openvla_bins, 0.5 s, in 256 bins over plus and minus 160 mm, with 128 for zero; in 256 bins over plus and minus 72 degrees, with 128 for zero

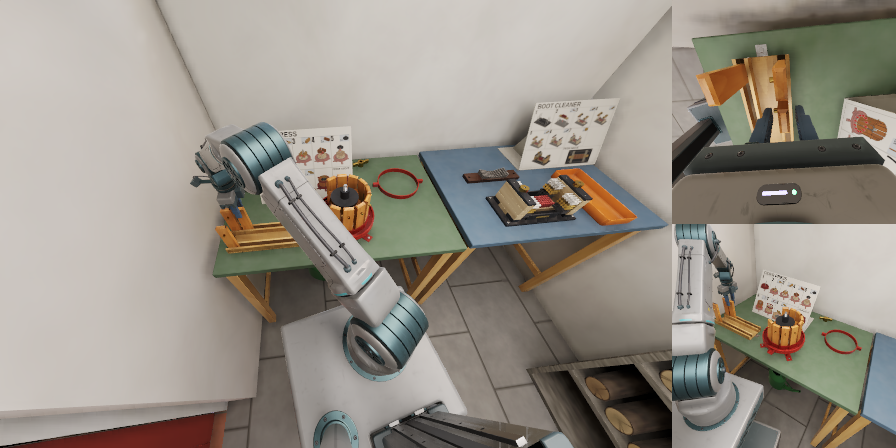R -356 -49 823, 0 60 80, -12 -79 60, 32. Base. Camera 764, 0 -60 -80

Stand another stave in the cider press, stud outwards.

128 123 121 128 128 128 0 128 128 128
